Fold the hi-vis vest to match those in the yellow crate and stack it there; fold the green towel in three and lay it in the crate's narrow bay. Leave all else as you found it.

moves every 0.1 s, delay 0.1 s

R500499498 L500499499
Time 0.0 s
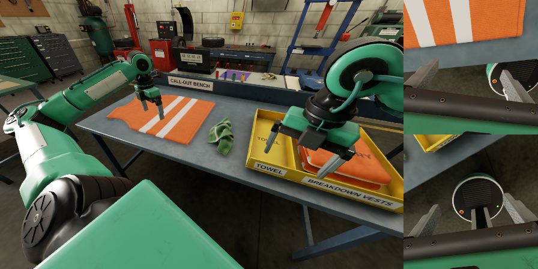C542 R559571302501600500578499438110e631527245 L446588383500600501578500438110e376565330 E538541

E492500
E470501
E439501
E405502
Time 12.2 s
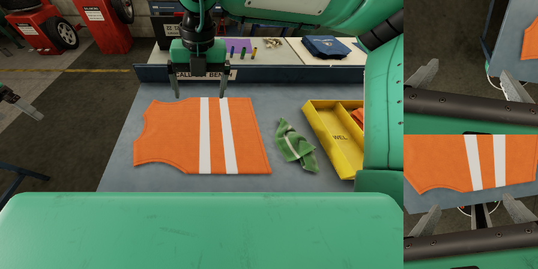C557 R501565324501600500600499500110e593521324 L362582318500600500600500499110e340559233 E500556

L500503497500501499500
L499504497499501498500e501505499
L499506496499501498500e501507500
L500506497500501498500e501508500
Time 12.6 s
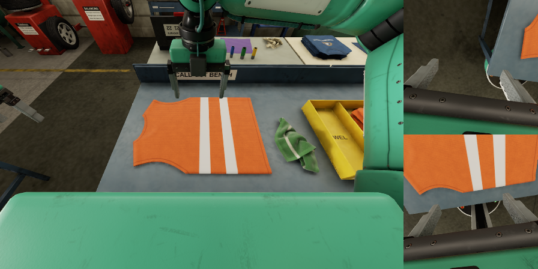C557 R501565324501600500600499500110e593521324 L361584317502600500600498498110e340560232 E500556

L501507497500502498500e501507500
L501508497499502497500e500507498
L501509497499502496500e501509500
L502510497500503496500e501510498
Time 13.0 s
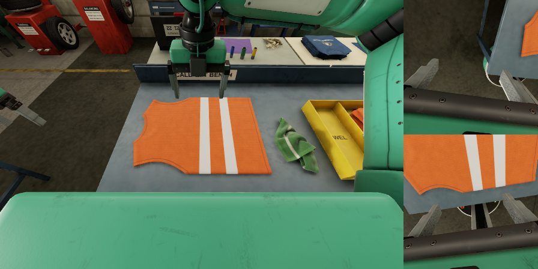C557 R501565324501600500600499500110e593521324 L361588316506600499600494496110e340564231 E500556

L503511499500503496500e501508500
L504513498499503496500e501511500
L506512500500504496500e502512504
L507514501500505495500e502513504
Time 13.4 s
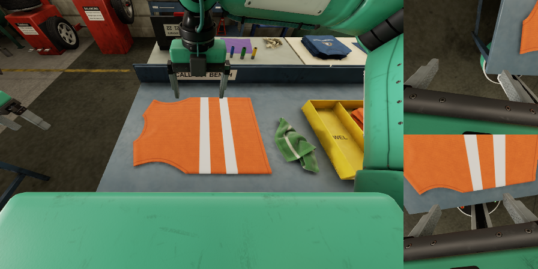C557 R501565324501600500600499500110e593521324 L362593316512599497599488492110e341569230 E500556

L509514502500505495500e502513505
L511515503500505494500e502514506
L513514505500506494500e502513507
L515515506500507494500e503515510
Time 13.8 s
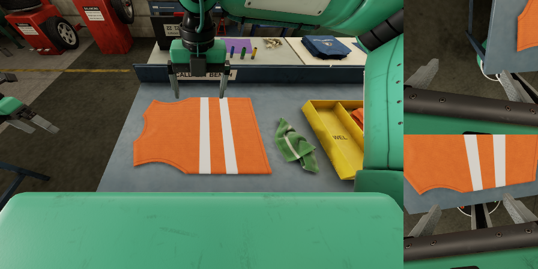C557 R501565324501600500600499500110e593521324 L365599317519598496597481485110e342575232 E500556

L517514507500508495500e503514512
L519514508500508495500e504515514
L521513510501509494500e504514516
L523512512501510494500e505515518
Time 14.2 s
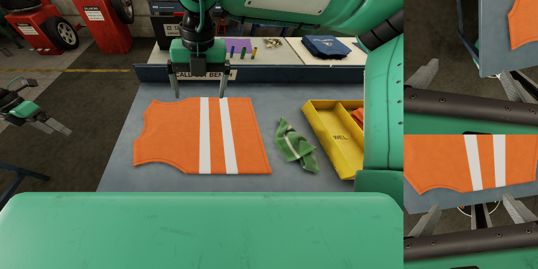C557 R501565324501600500600499500110e593521324 L371606320526596493593473475110e343582237 E500556

L524511512501510495500e505513520
L526509513501511495500
L528508514502511495500
L529506515502512496500e507509526
